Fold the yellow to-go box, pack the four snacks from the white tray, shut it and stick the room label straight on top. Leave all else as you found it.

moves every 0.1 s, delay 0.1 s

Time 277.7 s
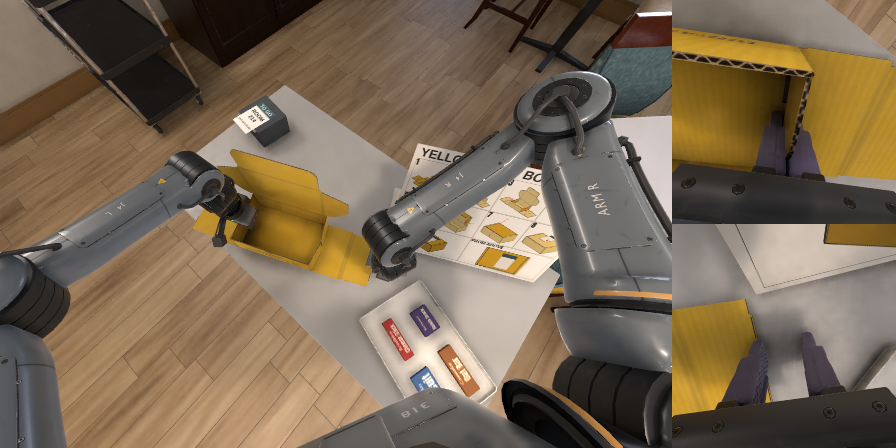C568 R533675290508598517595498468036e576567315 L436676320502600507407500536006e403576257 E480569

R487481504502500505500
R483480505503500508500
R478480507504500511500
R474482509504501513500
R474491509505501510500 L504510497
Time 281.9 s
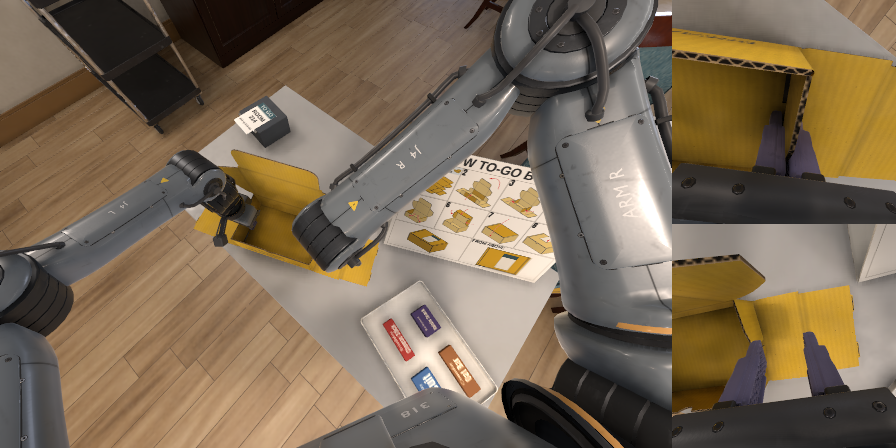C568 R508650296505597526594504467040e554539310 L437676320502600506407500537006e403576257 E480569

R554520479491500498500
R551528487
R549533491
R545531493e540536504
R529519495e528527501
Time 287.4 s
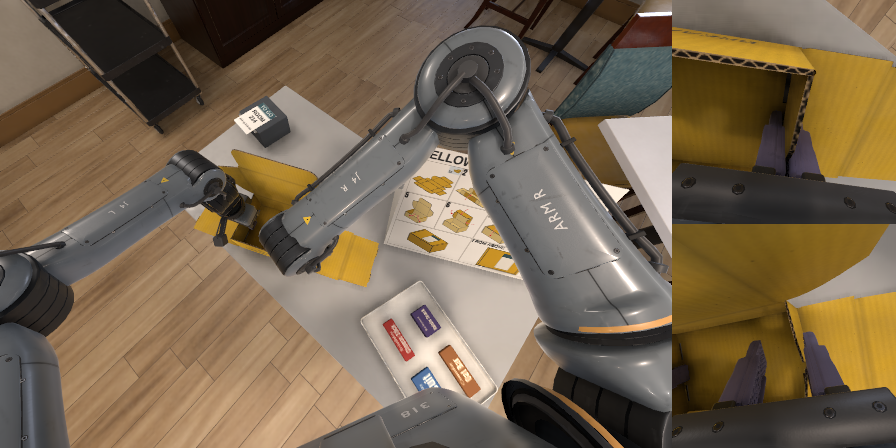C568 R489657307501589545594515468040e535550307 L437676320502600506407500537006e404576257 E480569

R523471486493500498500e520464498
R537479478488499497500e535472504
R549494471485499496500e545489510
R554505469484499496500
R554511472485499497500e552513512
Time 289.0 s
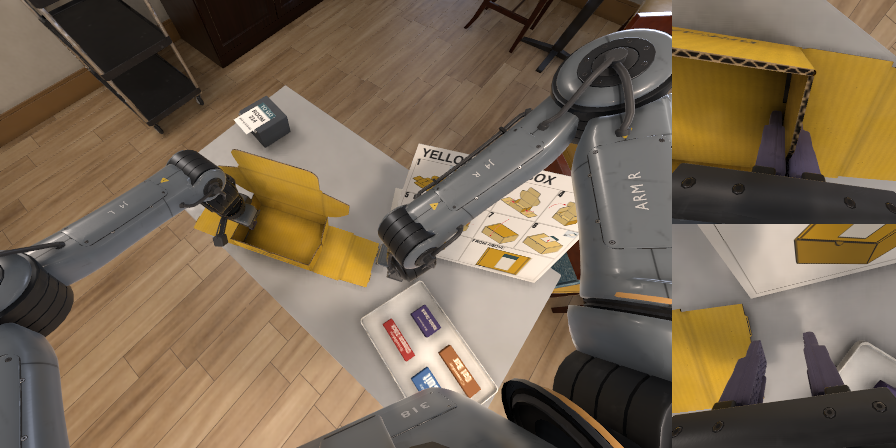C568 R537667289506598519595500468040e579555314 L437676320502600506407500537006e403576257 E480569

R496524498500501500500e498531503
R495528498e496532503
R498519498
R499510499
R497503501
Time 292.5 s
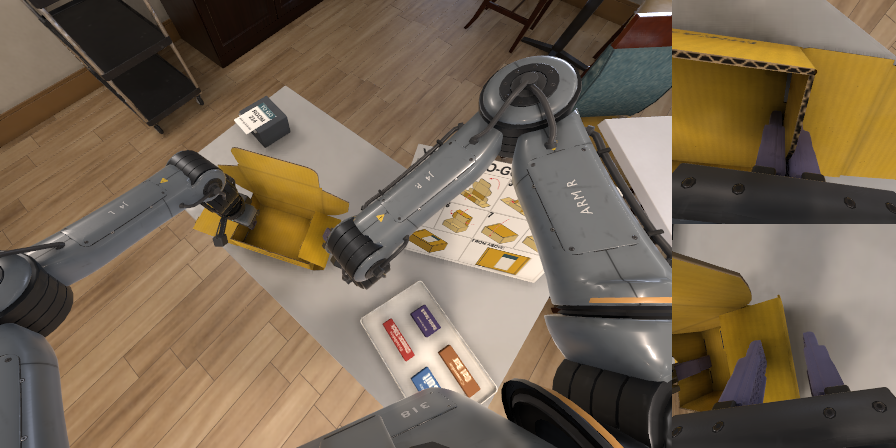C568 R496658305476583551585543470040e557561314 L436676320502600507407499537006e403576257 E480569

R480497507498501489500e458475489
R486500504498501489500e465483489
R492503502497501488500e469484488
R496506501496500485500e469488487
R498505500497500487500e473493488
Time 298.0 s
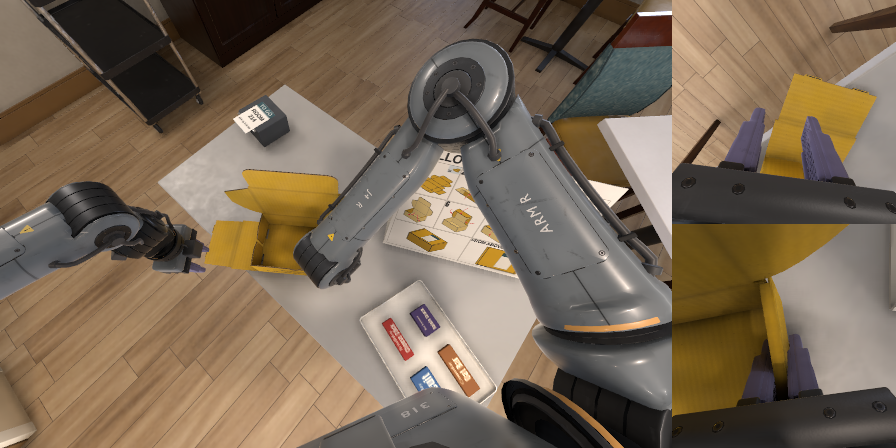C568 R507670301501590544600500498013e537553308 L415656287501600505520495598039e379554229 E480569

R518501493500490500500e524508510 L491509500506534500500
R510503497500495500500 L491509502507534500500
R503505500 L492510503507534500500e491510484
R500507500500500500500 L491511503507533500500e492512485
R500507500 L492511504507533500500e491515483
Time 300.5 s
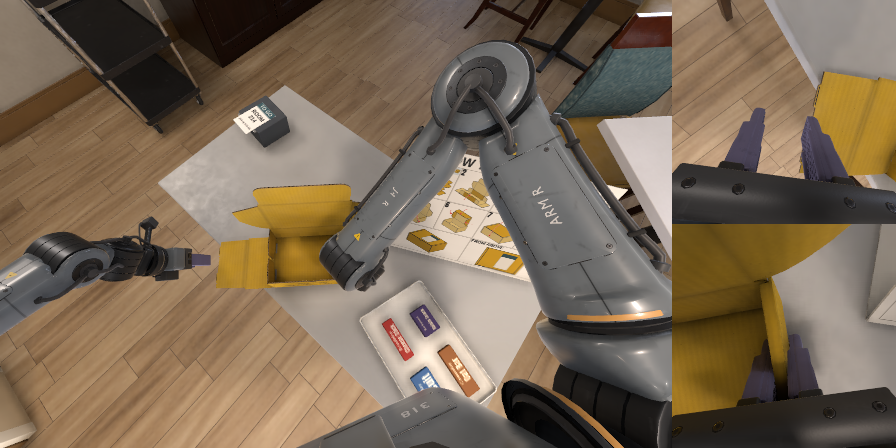C568 R511671300498590544600500505013e543556311 L408674291525595520596474505039e372566217 E480569

R499507500 L504517499500500496500
L504513499500500497500
R498507500 L505508499
L506502500
L506500500
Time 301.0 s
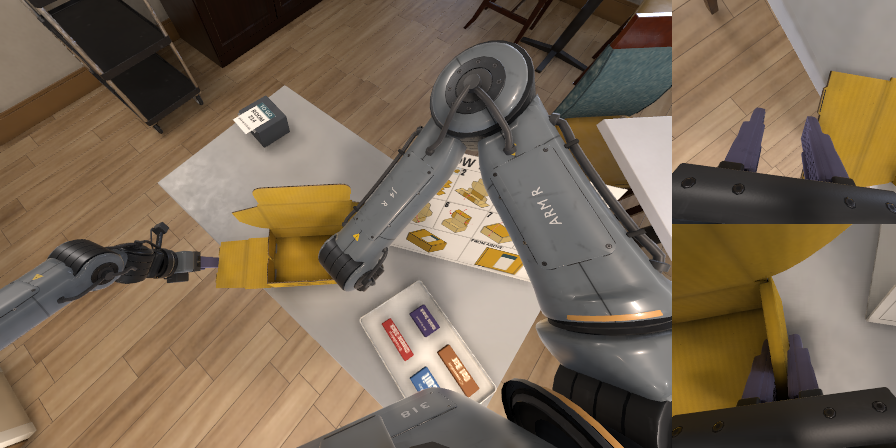C568 R511671300498590544600499505013e543556311 L410680291529594520595470505039e373570219 E480569

R497507499 L507500500
L509500500
L510500500
L510499500
L509497500
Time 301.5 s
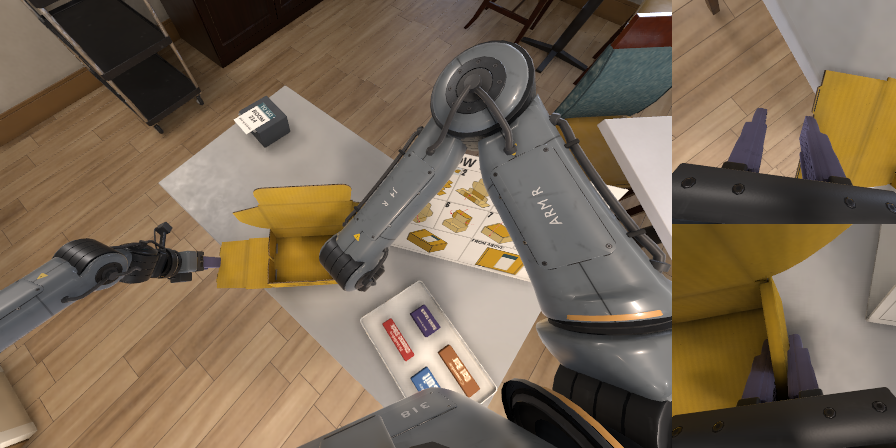C568 R511671300498590544600499505013e543556311 L412680291528594520595471506036e373570220 E480569

L510491500500501499500
L511485500500501500500
L514481500500500501500
L519479500500500502500
L524478500500500504500
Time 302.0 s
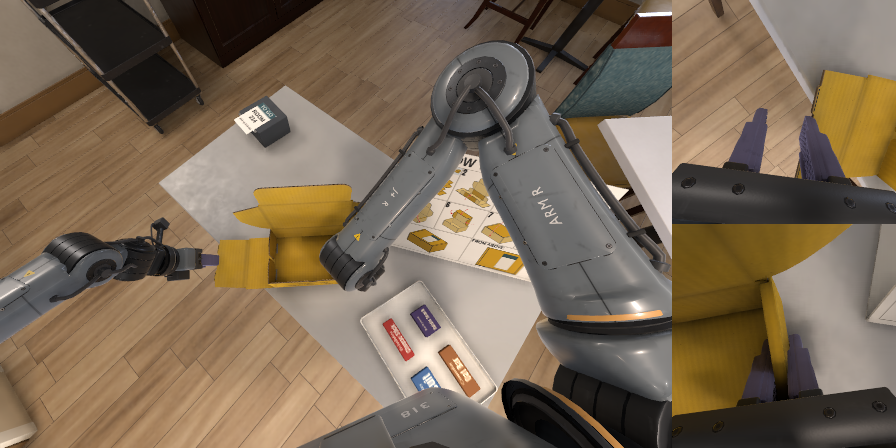C568 R511671300498590544600499505013e543556311 L414671291524595519597475505035e373566219 E480569

L529480501501500505500
L532488503502500503500
L527494504503499501500
L522501503505498491500
L518508502506498482500
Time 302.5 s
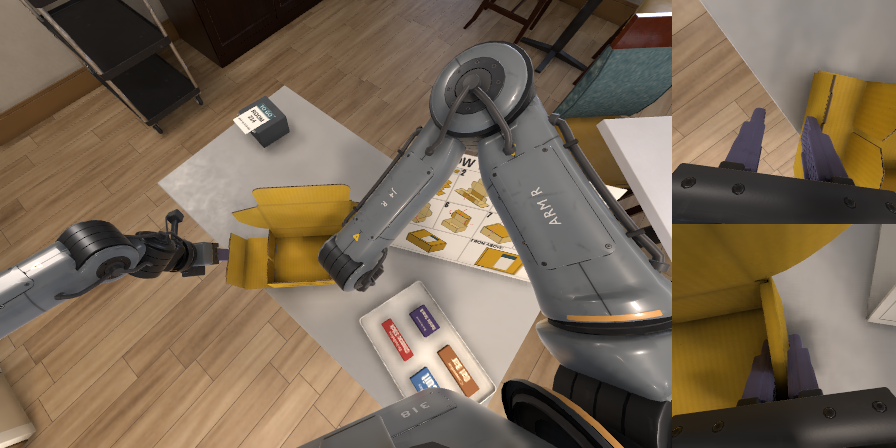C568 R511671300498590544600499505013e542556311 L428665293524594525597474505039e374565221 E480569

L506516502507498485500e493517482
L499518503508498492500
L500506503509496496500
L503492503510495497500
L510483502
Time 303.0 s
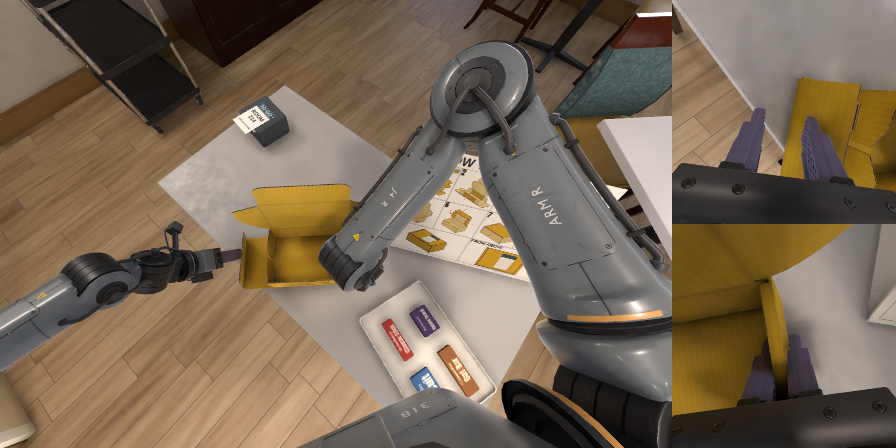C568 R511671300498590544600499505013e543556311 L430668295537584540591458505039e370571212 E480569

L515480501502500498500
L519481501500500497500
L521485501500500496500
L525488501
L526491501
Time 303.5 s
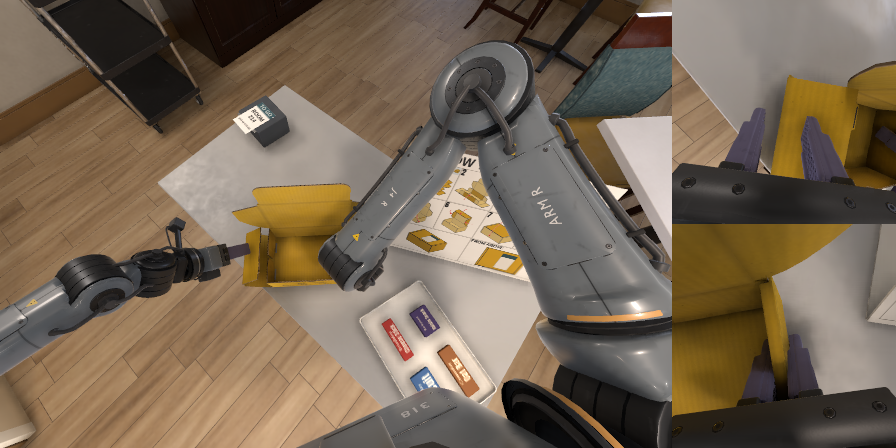C568 R511671300498590544600499505013e543556311 L442658296541581542588453505039e371569213 E480569

L526495501500500502500
L524498501500500504500e508494524
L525497501500500507500e513492530
L524496501500499511500
L520499500501499511500
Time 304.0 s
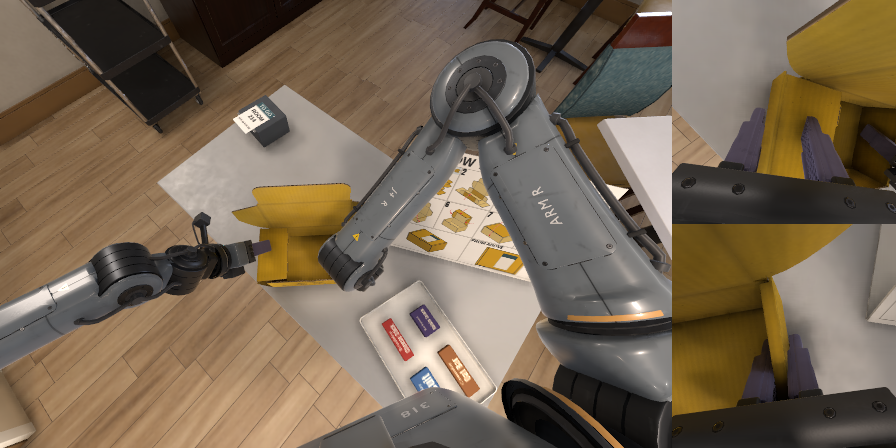C568 R511671300498590544600499505013e542556311 L455656297532585543593463505039e376566227 E480569

L513502500501500511500
L507505499500500514500
L504506499500500515500
L502505499500500510500
hold
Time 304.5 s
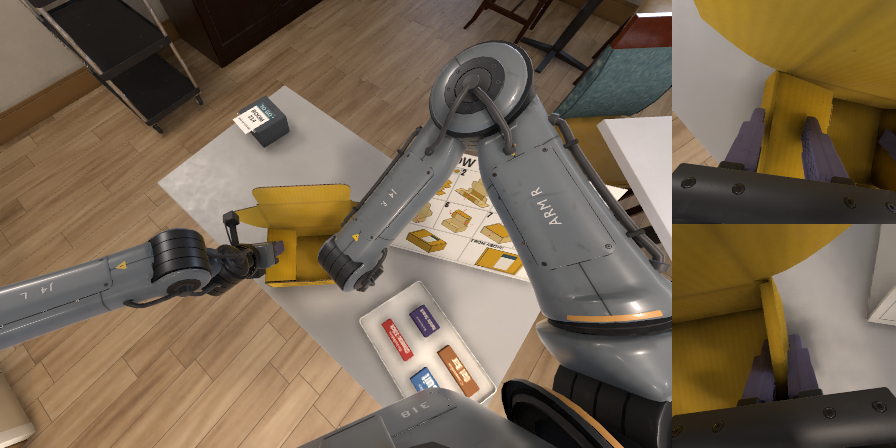C568 R511671300498590544600499505013e542556311 L460658297513589544598483505039e386564242 E480569

hold
hold
L499510498499499510500
L499518498499499517500
R499507500 L501519499500500513500
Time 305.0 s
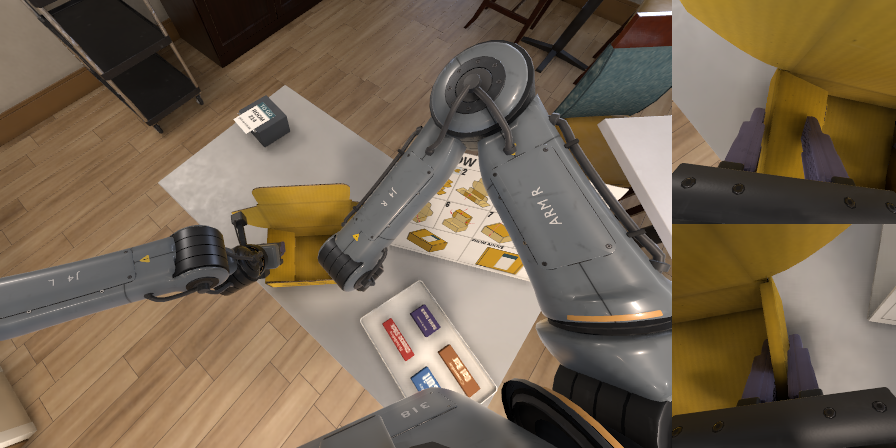C568 R511671299498590544600500505013e542556311 L460661297501590544600496506039e394564250 E480569

L498518499500500507500
L498520498499500503500
L497519499499500502460
L494512499e500504500
L492505499
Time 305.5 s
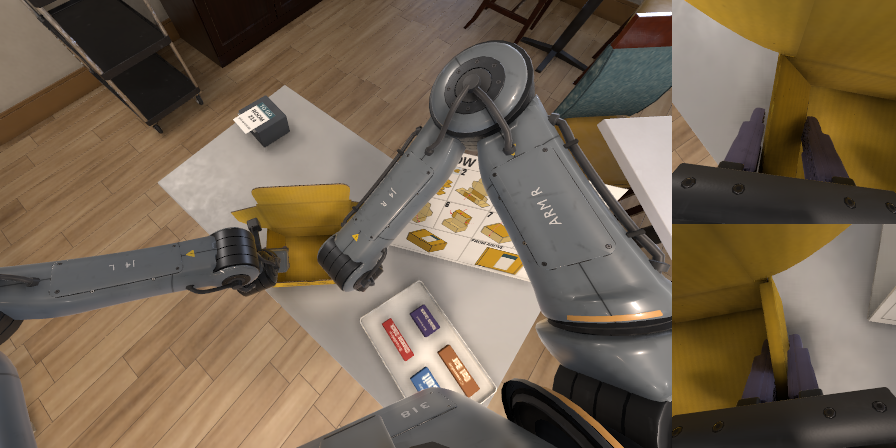C568 R511671300498590544600500505013e542556311 L458670297495590543600503506040e398568254 E480569

hold
L494500499
hold
hold
hold
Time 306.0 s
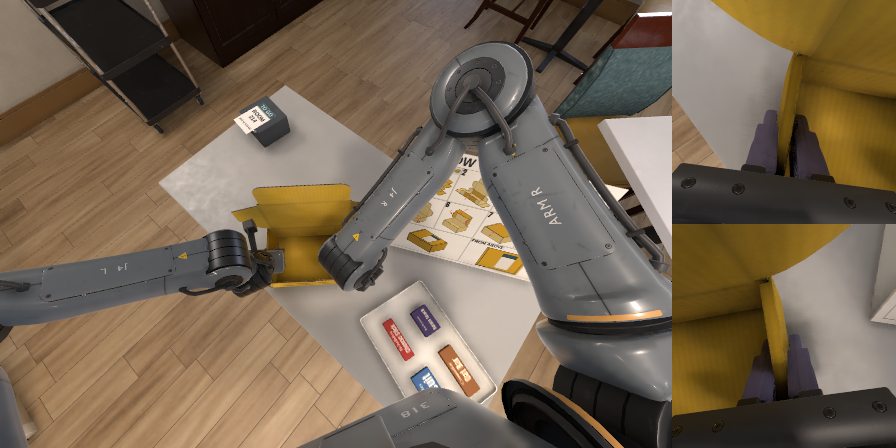C568 R510672300498590544600500505013e543556311 L456670297496590543600502505016e396568252 E480569

hold
L502505500500500504496
L502508500500500506500
L503509500500500506500
L503512500500500506500
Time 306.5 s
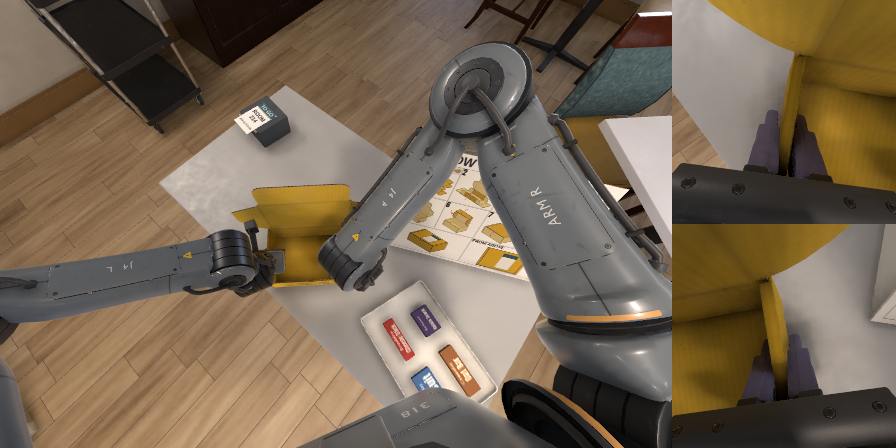C568 R511672300498590544600500505013e543556311 L455671297492590543600506505015e398568254 E480569

L503516500499499506500
L503516499499499506496
L503517499499500506500
L504518499500500505500
L504517500501500503496
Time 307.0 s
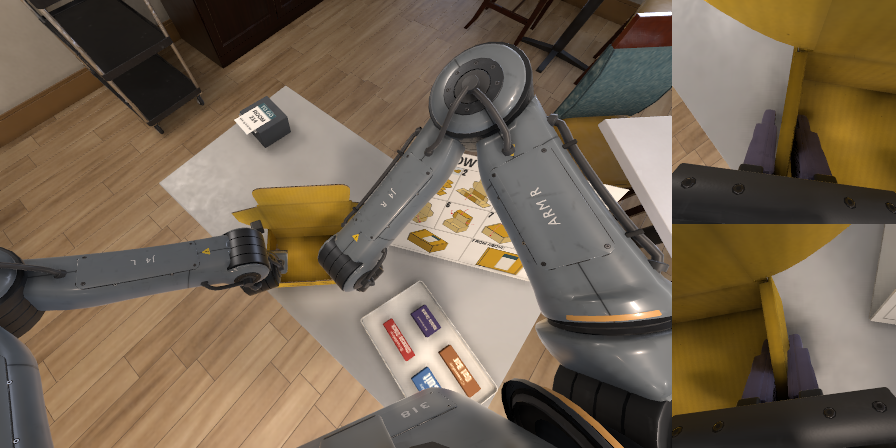C568 R511672300498590544600500505013e543556311 L455674296485590541599514505020e404570258 E480569

L504515500502500502500
hold
hold
R501506499 L503504500504499499490
R502505498500500500527 L503496500504499497520
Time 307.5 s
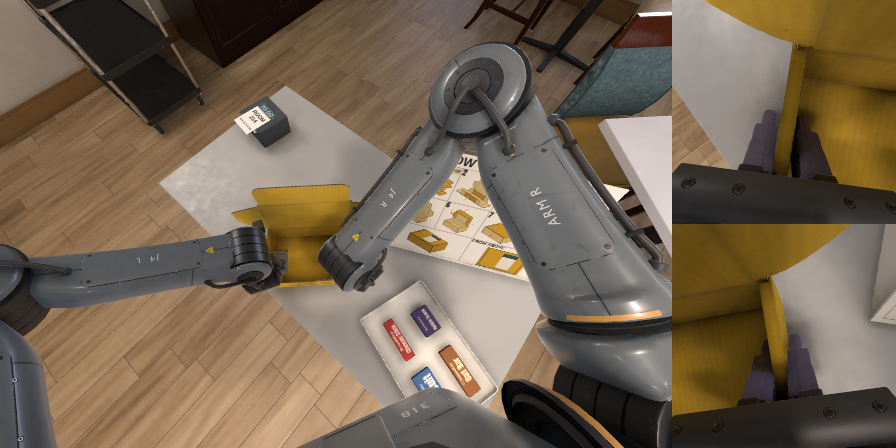C568 R510671299498590544600500505013e542556311 L455674296486591540599513505019e403570257 E480569

L502495500504500498500
hold
L501499499
hold
hold
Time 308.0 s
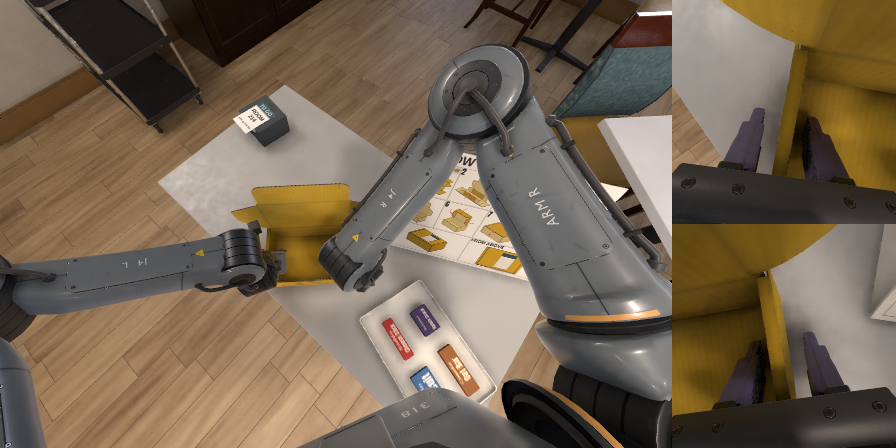C568 R511672299498590544600500505040e542557311 L455672296488590543599510506040e401569256 E480569

hold
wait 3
R499501500 L500501501
R498500500 L499502501
hold
hold
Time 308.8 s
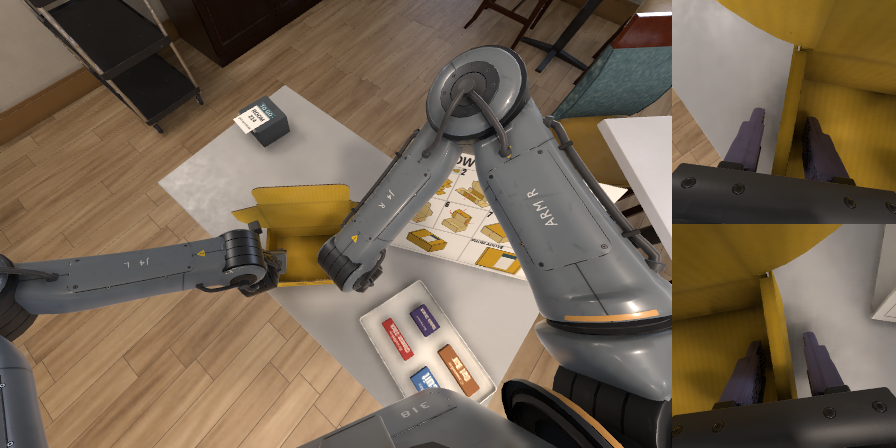C568 R510672299498590544600500505040e542557311 L455673296488589543599511505040e401569256 E480569

R500501500
hold
R500499500 L500500500
R500495500e501495500 L500496500e501493501
R500490500e501490500 L501490500e501487501
R500485501e500484500 L501484501e501483501
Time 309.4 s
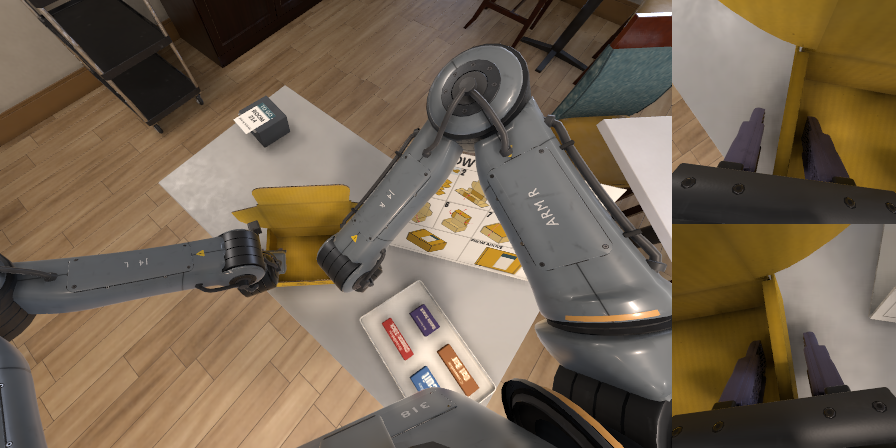C568 R510672299498590544600500505040e542557311 L455673296488590543599511506040e401569256 E480569

R500480501e500480500 L500480501e500480500
R500476500e501477500 L499475500e499477499
R500474500e502476500 L500474500e499476499
R500476500e501477500 L500476500e500477500
R500479500e500478500 L500479500e500479500
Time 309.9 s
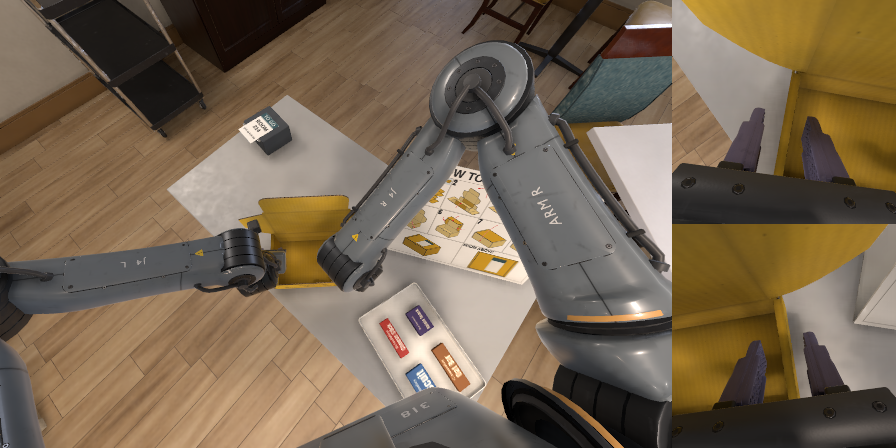C568 R510671299498590544600500505040e543556311 L455671296488589543599511506040e401568256 E480569

R500480500e499479500 L500480500e500480500
R500480500e500479500 L500480500e500479500
R500480500e500479500 L500479500e500478500
R500478500e500478500 L500478500e500477500
R500477500e500477500 L500478500e500478500
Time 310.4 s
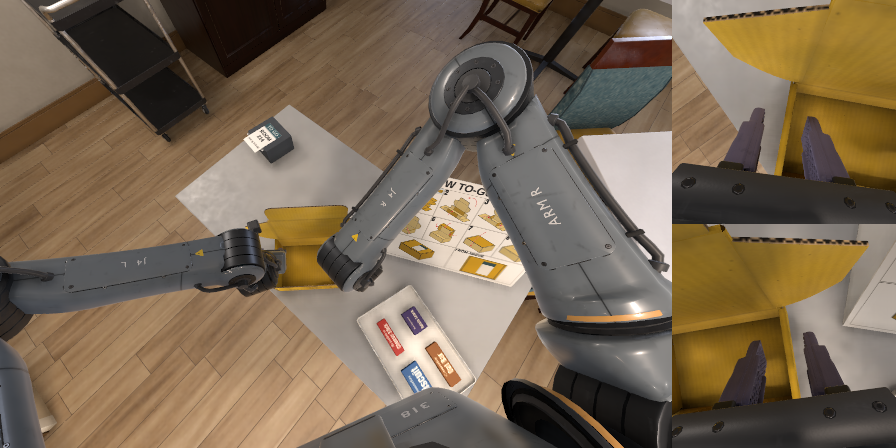C568 R510671299498590544600500505040e542556311 L455671296488589543599511506040e401568256 E480569

R500477500e501477500 L500477500e500478500
R500482500e500482500 L500481500e500481500
R500483500e500483500 L500483500e500482500
R500481500e500481500 L500482500e500481500
R500479500e500479500 L500479500e500479500
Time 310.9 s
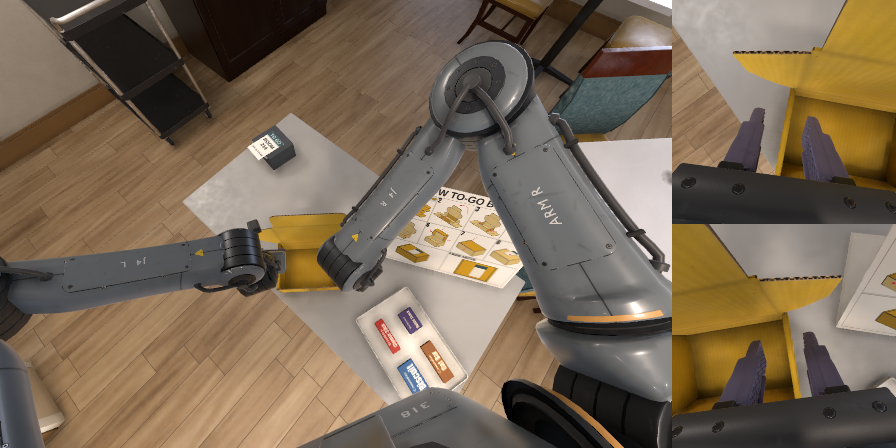C568 R510671299498590544600500505040e542556311 L455671296488589543599511506040e401568256 E480569

R500480500e500479500 L500479500e500479500
R500480500e500480500 L500480500e500480500
R500482500e500482500 L500483500e500482500
R500487500e499485500 L500487500e501484500
R500493500 L500493500
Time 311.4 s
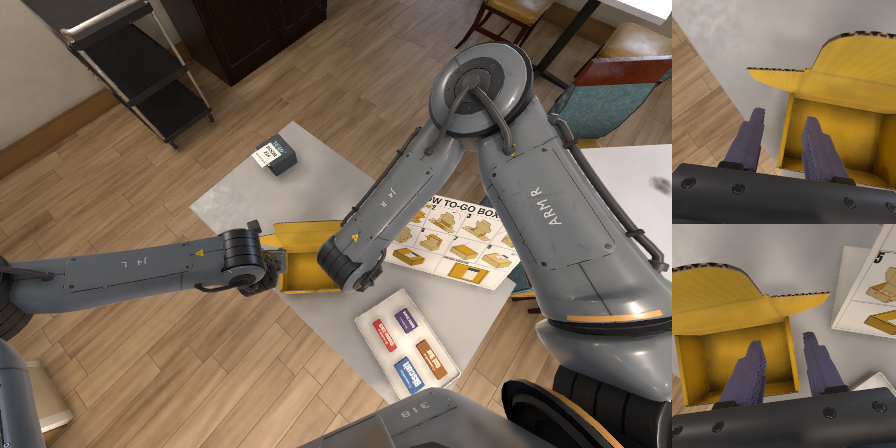C568 R510672299498590544600500505040e542557311 L455672296488589543599511506040e401569256 E480569

L500497500
hold
hold
hold
hold
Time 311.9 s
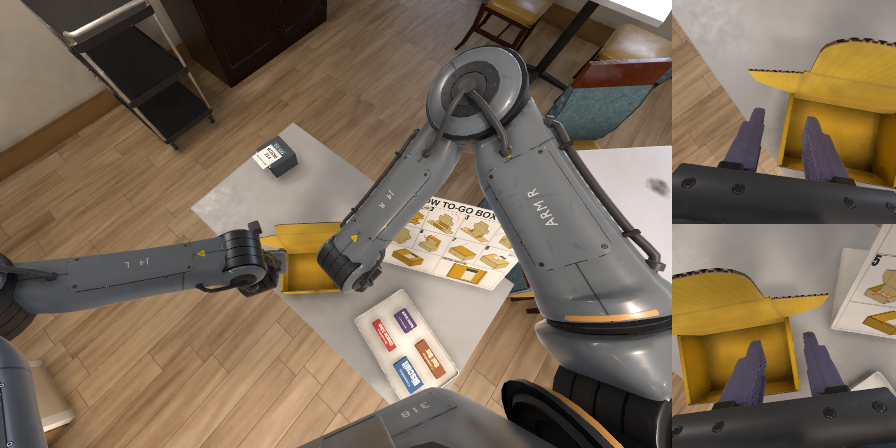C568 R510672299498590544600500505040e542557311 L455672296488589543599511506040e401569256 E480569

B499502497
B495508484
B490517467
B486524453
B485526449
B487522456
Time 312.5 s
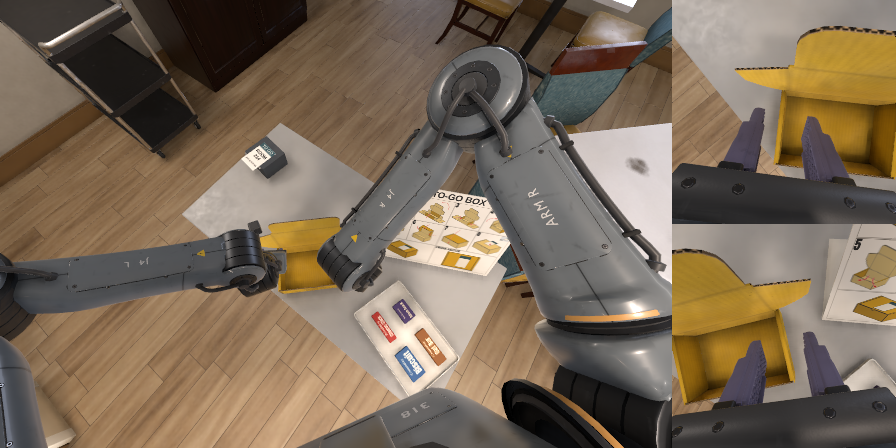C568 R510672299498590544600500505040e543557309 L455672296488589543599511506040e401569257 E480569

B492514472
hold
hold
hold
hold
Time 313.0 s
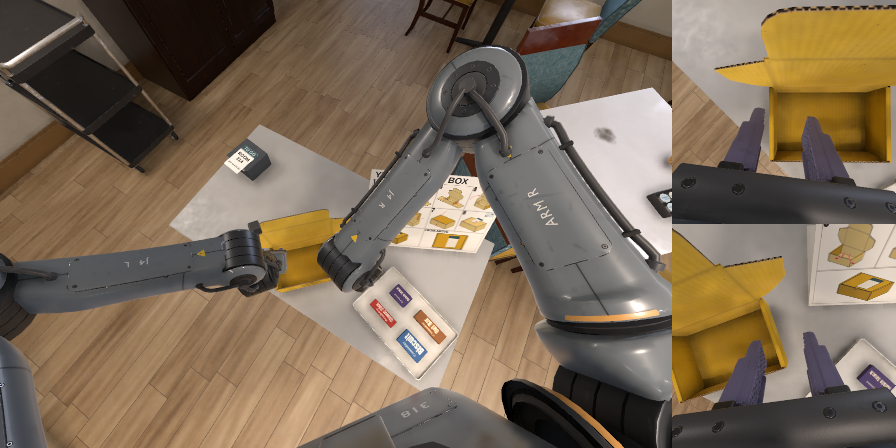C568 R510672299498590544600500505040e542557311 L455672296488589543599511506040e401569256 E480569

hold
hold
R517494508497514503520 L492505490497487494500
R534489516494528506500e554494512 L485511479494473489500
R541487520493532507500e570498511 L484513476493468487500
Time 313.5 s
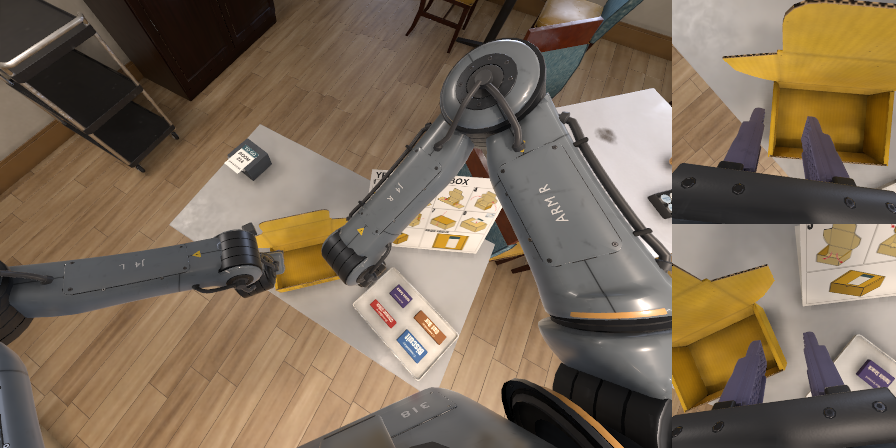C568 R517670303503592540599504484040e553555313 L451675292488592537597503525040e398571253 E480569

R541487519493532507500 L484513476492468486500
R539486518493533507500 L483513475492469486500
R538486518493533507500 L484513476493469487500
R538487518493532507500e569503486 L485512476493469487500e479508473
R538487518493532507500e568507481 L485512477492469487500
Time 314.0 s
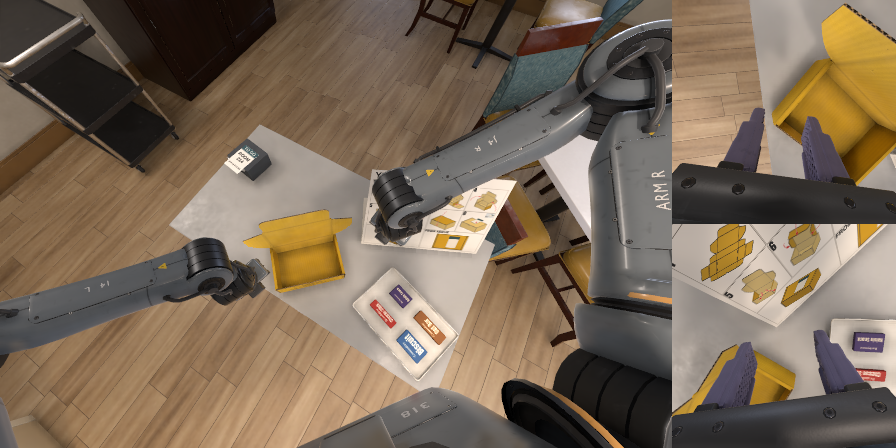C568 R539662313509597523570510429060e591553311 L443682279496598518564489576040e386577240 E480569

R538488518493533507500e557502478 L484512477492469487500
R537487519494533507500 L485511477493468486500
R537487519493532507500 L485511477493468486500
R537488518493531507500 L485512477493469487500
R538490521493529506500 L486511478493469487500
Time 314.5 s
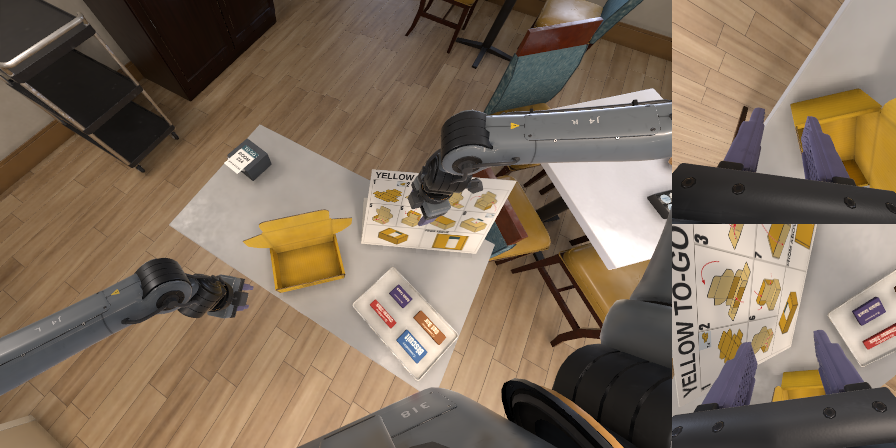C568 R560655323504600505514505401060e619555297 L434688266515599507506492600040e375582220 E480569

R540492523493524505500 L486510480493471487500
R543495526492514503500e514500487 L491506488496483492500
R546497530492504501500e505498495 L497502497499495497500
R548498534492500500500e497500503
R549501532492500500500e489500510
